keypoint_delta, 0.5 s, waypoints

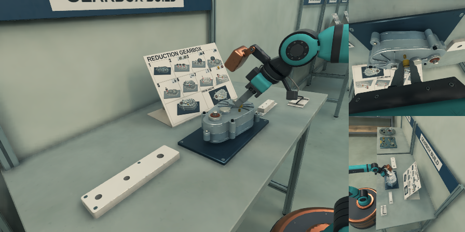R 195 259 625, -52 76 38, -59 0 -81, 16. Camera 382, -4 42 91, 100 8 0

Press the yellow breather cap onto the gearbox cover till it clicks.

R500508501492501488510501513
